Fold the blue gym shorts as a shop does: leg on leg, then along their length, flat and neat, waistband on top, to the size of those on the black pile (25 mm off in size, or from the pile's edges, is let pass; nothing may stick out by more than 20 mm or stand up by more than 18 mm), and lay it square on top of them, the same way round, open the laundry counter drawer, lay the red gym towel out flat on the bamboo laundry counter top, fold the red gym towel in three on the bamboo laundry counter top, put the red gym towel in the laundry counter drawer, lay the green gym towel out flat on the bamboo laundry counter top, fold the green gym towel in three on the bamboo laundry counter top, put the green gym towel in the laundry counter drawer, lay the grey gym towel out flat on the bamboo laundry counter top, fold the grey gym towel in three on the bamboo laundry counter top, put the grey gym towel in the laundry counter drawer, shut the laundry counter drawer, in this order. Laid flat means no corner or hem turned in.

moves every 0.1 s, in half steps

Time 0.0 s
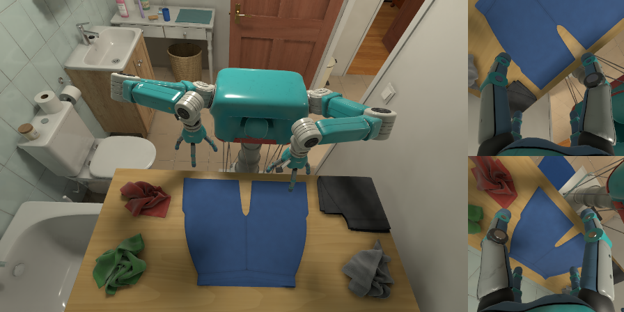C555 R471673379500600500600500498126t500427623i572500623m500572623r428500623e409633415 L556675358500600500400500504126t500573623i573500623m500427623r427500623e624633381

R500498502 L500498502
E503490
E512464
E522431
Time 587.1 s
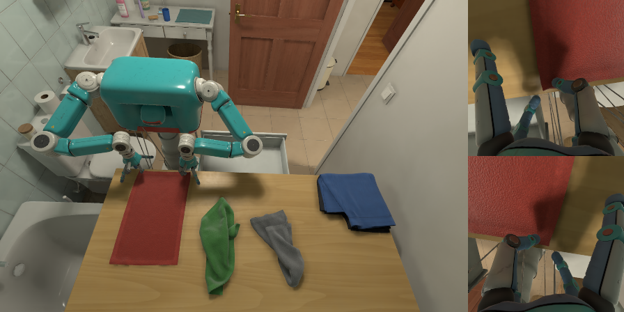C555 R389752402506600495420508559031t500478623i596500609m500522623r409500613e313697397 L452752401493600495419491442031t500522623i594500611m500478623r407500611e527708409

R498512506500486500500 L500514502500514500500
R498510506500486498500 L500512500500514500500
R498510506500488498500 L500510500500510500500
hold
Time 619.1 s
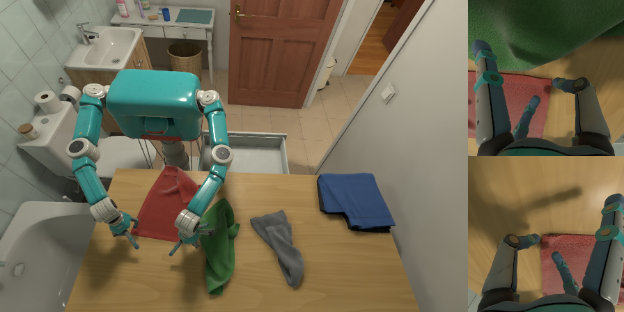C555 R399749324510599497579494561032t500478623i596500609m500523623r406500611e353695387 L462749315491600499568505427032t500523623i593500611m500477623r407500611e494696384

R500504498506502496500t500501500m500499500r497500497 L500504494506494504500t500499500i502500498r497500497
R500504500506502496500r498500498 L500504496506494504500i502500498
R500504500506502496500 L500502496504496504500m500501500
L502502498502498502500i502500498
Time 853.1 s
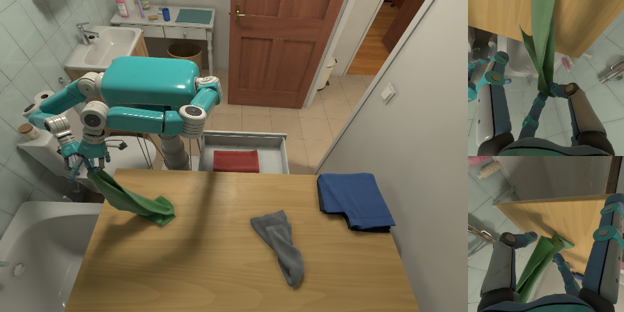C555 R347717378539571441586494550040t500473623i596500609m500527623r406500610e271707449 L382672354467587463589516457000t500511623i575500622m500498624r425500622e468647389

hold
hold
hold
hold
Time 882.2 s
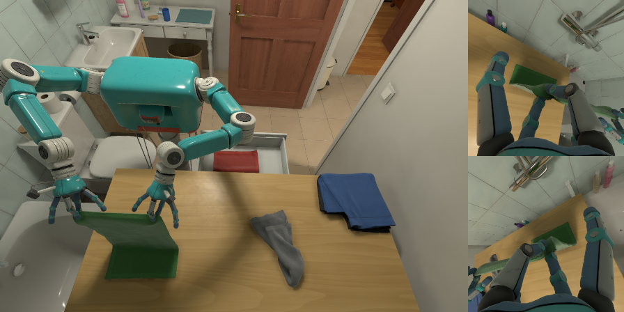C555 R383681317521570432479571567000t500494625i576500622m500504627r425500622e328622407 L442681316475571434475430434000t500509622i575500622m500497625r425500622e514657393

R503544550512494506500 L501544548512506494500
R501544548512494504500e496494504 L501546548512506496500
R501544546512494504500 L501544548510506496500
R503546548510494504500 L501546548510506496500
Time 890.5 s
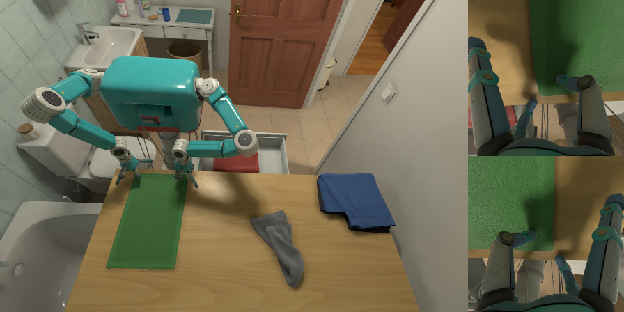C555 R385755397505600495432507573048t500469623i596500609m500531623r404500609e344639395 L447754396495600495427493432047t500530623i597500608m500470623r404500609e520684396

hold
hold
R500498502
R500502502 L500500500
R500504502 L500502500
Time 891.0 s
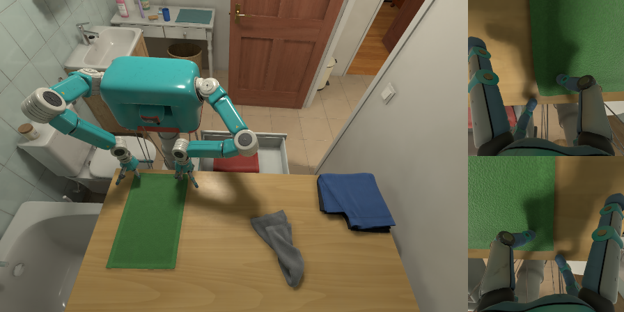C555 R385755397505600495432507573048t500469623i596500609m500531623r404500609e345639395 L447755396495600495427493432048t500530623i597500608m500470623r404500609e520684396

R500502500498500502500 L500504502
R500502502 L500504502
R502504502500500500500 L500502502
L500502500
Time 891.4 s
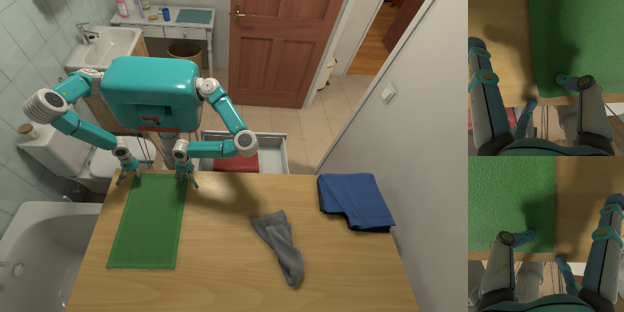C555 R385756397504600495431507572048t500469623i596500609m500530623r404500609e345640395 L447756397495600495427493432047t500531623i597500608m500470623r404500609e520685396

R500504500 L498504500
hold
L500502500
Lm500499501
R502502500
Rm500501502
Lm500499502
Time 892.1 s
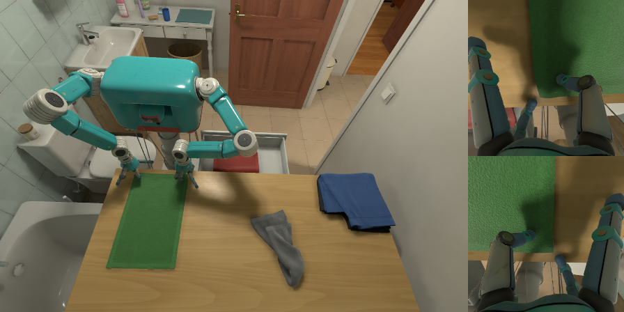C555 R385756397504600495431506572048t500469623i596500609m500530623r404500609e346640395 L447756397495600495427493432048t500530623i597500608m500470622r404500609e520685396

Rm500501502 Lt500501501
hold
Rm500502502
Rt500505500m500496501 Lt500494500m500505501
R500502500 Lm500505500
Rm500495500 Lt500494499m500505500
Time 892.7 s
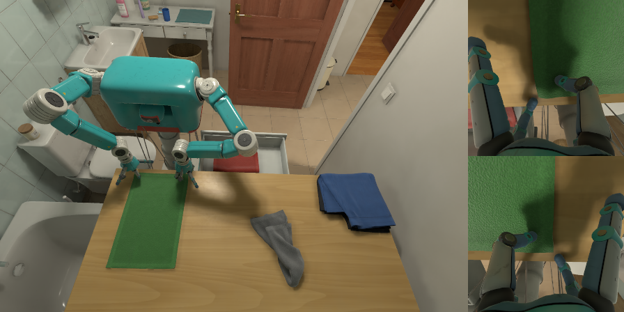C555 R385756397504600495431506572043t500473623i596500609m500529623r404500609e345640395 L447756397496600495427494432042t500527624i597500608m500472623r404500609e520685396

Rt500505500m500495500 L498502500t500494500m500506500
Rt500505500m500495500 Lt500494500m500505500
Rt500505500m500495500 Lt500494500m500505500
Rt500505500m500496500 Lt500493499m500505500
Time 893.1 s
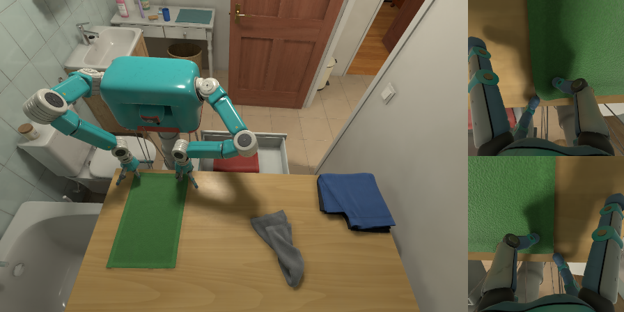C555 R385756397504600495431506572034t500477623i596500609m500524623r404500609e345640395 L446756396495600495427493432032t500522624i597500608m500477623r404500609e520685396

Rt500505500m500496501 Lt500493499m500505500
Rt500506500m500496501 L502502502t500493499m500505500
Rt500506499m500496500 L502504502t500494499m500505500
R500504502t500507499m500495500 Lt500498499m500505500
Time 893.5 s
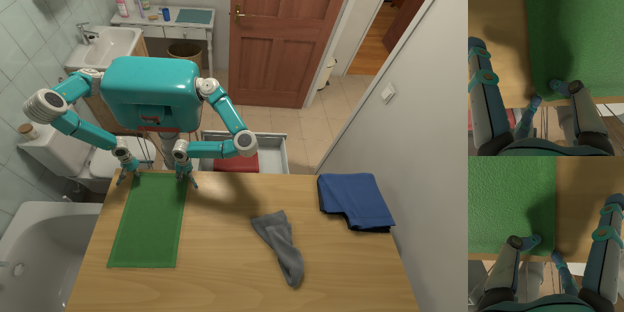C555 R385756397505600495431507572027t500480624i596500609m500520623r404500609e345640395 L446756396495600495427492432022t500517624i597500608m500482623r404500609e520685396

Rt500503499m500495500 Lt500499499m500504500
Rm500495500 Lm500504500
Rt500501499m500495500 Lm500504501
Rm500495500 Lt500499500m500504501
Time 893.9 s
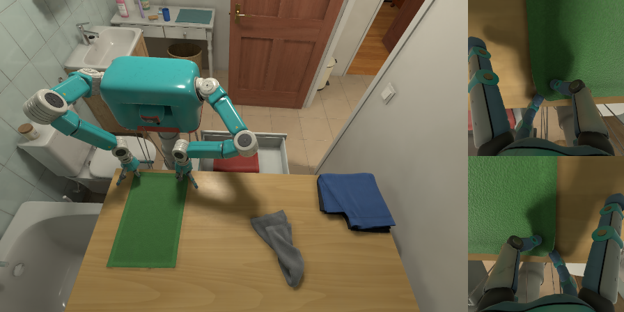C555 R385756397505600495431507572020t500481624i596500609m500515623r404500609e345640395 L446756396495600495427492432018t500518623i597500608m500487623r404500609e520685396

Rm500495500 Lm500504500
Rm500495500 Lt500499500m500505500
R498504502t500501500m500495500 Lm500505500
Rm500495500 L502504502m500505500
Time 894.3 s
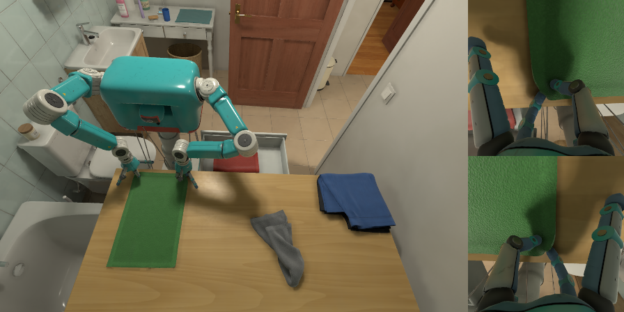C555 R385756397505600494431507572015t500481623i596500609m500509623r404500609e345641395 L446756396495600494427492432013t500518624i597500608m500492623r404500609e520685396

Rm500496500 Lm500505500
Rm500495500 Lm500506501
R496504502m500495500 Lm500506502
Rm500494502 Lm500506501
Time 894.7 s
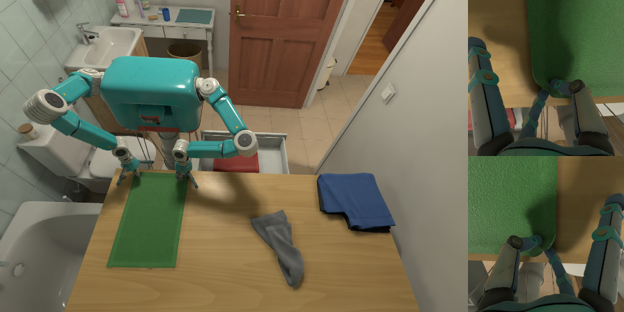C555 R385756397505600494431508572010t500481623i596500609m500504623r404500609e345641395 L447756397495600495427492432007t500519624i597500608m500499625r404500609e520685396

Rm500494502 Lt500488495i498500501m500514490r501500501
Rt500503499m500494500 L500504500t500478488i496500503m500526476r503500503
Rt500514494i499500501m500485488r502500502 Lt500471481i495500504m500533463r506500505
Rt500524486i496500503m500473474r504500504 Li495500504m500533465r507500505
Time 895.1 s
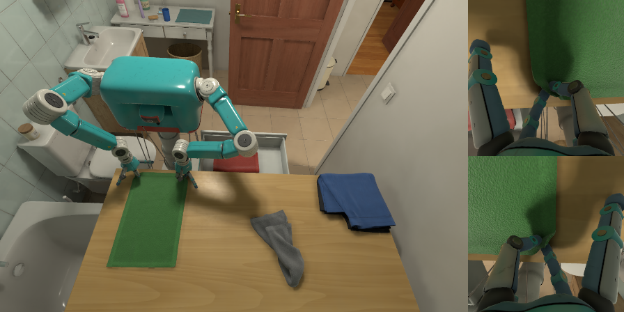C555 R385756397505600494431507572002t500482623i596500609m500498623r404500609e345640395 L446756396494600495427492432001t500515622i593500611m500501623r407500612e520685396

R498502502t500529481i494500505m500468464r505500504 L502502502i495500504r506500504
R496502504m500468466r506500505 Lt500475483i495500504r505500504
Ri495500504r505500504 Li494500504r506500504
R498504502t500525483i495500504r505500504 L502504502i494500504
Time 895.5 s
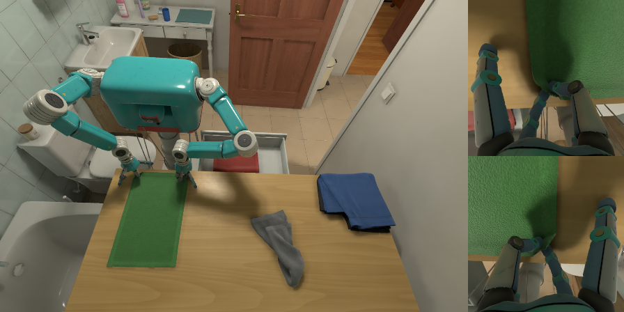C555 R385756397505600494431507572000t500485622i590500614m500498622r410500614e345641395 L446756396494600495427492432001t500515622i587500616m500501623r414500617e520685396

Ri494500504r505500504 Li494500504r505500503
Rm500468467 Li494500503r505500503
Li494500503r505500503
Ri496500502 Li495500503r504500502
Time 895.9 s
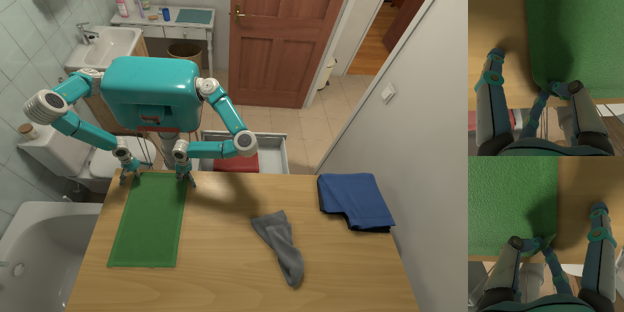C555 R385756397505600494431507572000t500485622i584500618m500498622r414500617e345641395 L446756396494600494427492432001t500515622i579500620m500501623r421500620e520685396

R496504502i495500503r501500501 Li495500502
Li496500502
Ri496500502 Lr502500501
hold
hold
Ri498500501
Ri498500501
hold
hold
Ri499500500
hold
Ri499500500
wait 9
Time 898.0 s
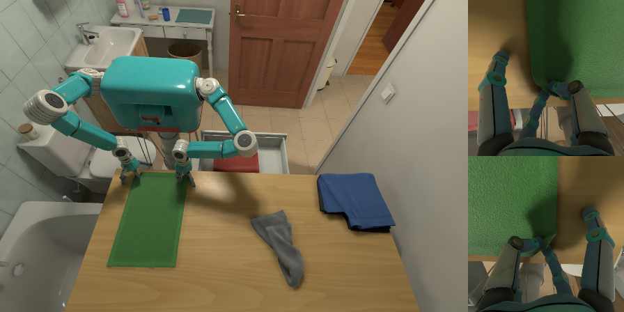C555 R385756397505600494431508572000t500485622i575500622m500498622r416500618e345641395 L446756396494600494427492432001t500515622i575500622m500501623r423500622e520685396

R500492504 L502490502502498498500
R502480504502502502500 L502478502
R504468504500504500500 L500466500500496500500
R504460506500504500500 L498460500500494500500
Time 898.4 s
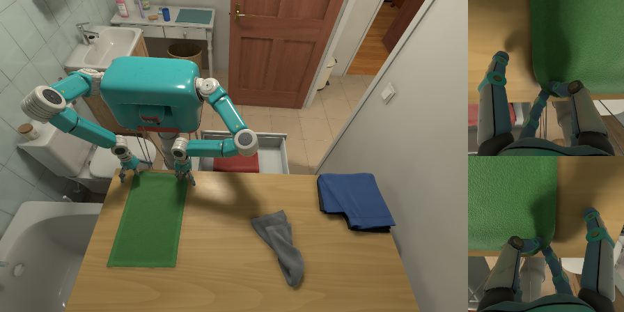C555 R386752397505600495433507574000t500485622i575500622m500498622r416500618e345638396 L446751396495600495429493430001t500515622i575500622m500501623r423500622e520683396

R502458506500506502500 L498458500502494500500
R502456504502508500500 L498456500502494500500
R502452504502510500500 L498454502500490500500
R500450504500514500500 L498450504500484500500
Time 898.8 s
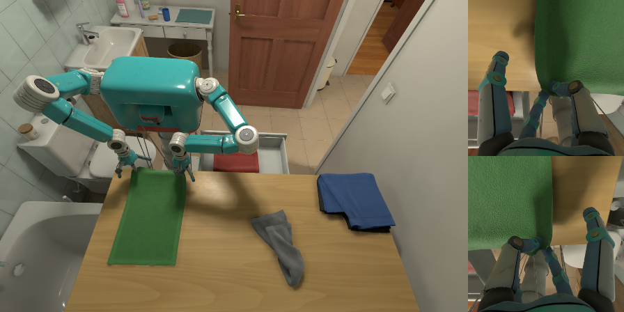C555 R386742398504600495438506578000t500485622i575500622m500498622r416500618e342631400 L446742396495600495434494425001t500515622i575500622m500501623r423500622e520678395

R500450504500516500500 L500450504500482498500
R500448504500518500500e485466524 L500448504500484498500
R500446502500518500500e487464526 L500446504500484500500
R500446504500516500500 L500446504500482500500
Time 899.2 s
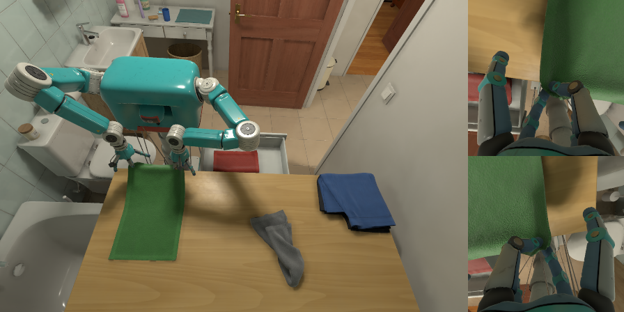C555 R386731398503600495449506586000t500485622i575500622m500498622r416500618e338623405 L446731397497600495444494417001t500515622i575500622m500501623r423500622e520671395

R500448504500516502500 L500446504500482500500
R500448502500518500500 L498448504500482500500
R502448502500518500500 L500450502500484500500e498460504
R500450504500516500500 L500450502500484500500e498466504
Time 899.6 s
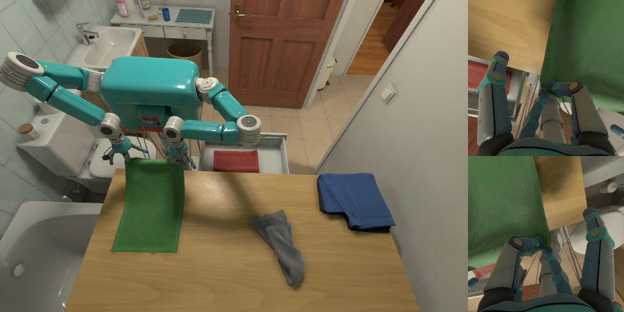C555 R387720399502600494460506592000t500485622i575500622m500498622r416500618e333618410 L446720397497600494455494411001t500515622i575500622m500501623r423500622e520663396

R500452502500516500500 L500452504500484500500e498472504
R500456502500516500500 L498454504500484500500e500470504
R500458502500514500500 L500456502500484500500m500533466
R500460502500514502500 L500460502500486500500
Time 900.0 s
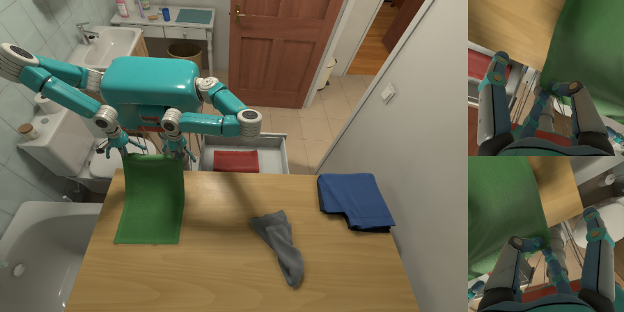C555 R387711399502600494471506595000t500485622i575500622m500498622r416500618e330613415 L446710397498600494466494406000t500514622i575500622m500501623r423500622e520657397

R500462502500512502500e495482520 L500464502500488500500
R500468502500510500500 L500468502500490500500
R500480502 L500480502
R500492502500502500500
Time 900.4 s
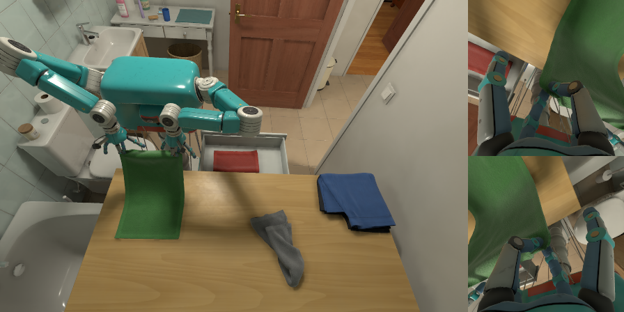C555 R387706399501600494477506597000t500485622i575500622m500498622r416500618e328611418 L446705397498600494471494404000t500514622i575500622m500501623r423500622e520653398

hold
hold
hold
hold
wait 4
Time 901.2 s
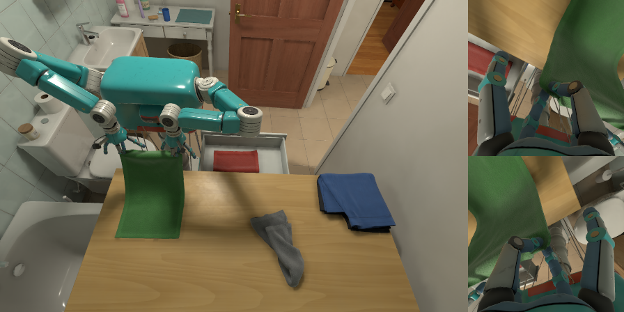C555 R387706399501600494477506597000t500485622i575500622m500498622r416500618e328611418 L446705397498600494471494404000t500514622i575500622m500501623r423500622e520653398

R500492502500502500500 L500490502500496500500
R500484502498504500500 L500484502
R500478502498506500500 L498480504498496500500
R500476504500506500500 L498478504498494500500
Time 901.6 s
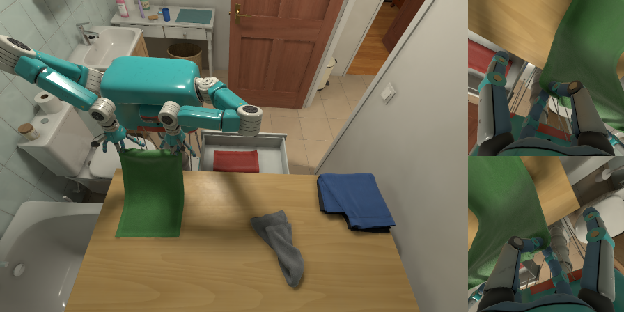C555 R387703399501600493480507598000t500485622i575500622m500498622r416500618e328610419 L446703398498600493474493404000t500514622i575500622m500501623r423500622e519652398

R500478504500506500500 L500478504500494500500
R500480502 L500480502500496500500
R500488502 L500488502
hold
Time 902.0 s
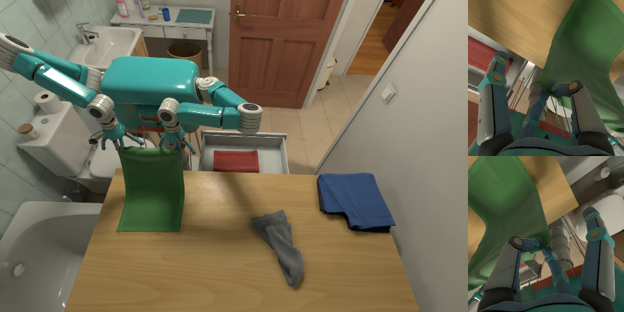C555 R387700400501600493482507598000t500485622i575500622m500498622r416500618e326609421 L446700398498600493476493403000t500514622i575500622m500501623r423500622e519650398

hold
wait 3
R500512504500504500500e510498500 L500512504500496500500
R500528506500508500500e518500495 L500528506500492500500
R500536506500508500500e520504489 L502538506500492500500
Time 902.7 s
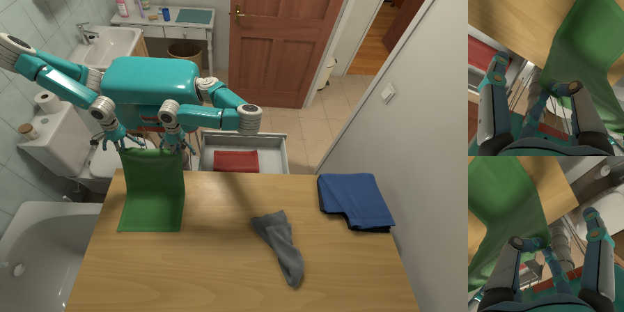C555 R387703400501600493485507599000t500485622i575500622m500498622r416500618e328609420 L446703398499600493479493402000t500514622i575500622m500501623r423500622e519651398

R500538506500508498500e522506485 L502540506500492500500
R500540506500510498500e526506485 L500542506502490500500
R500544506500512500500e530508483 L500542506502490500500
R502542504502512500500e532512483 L502542504500490500500
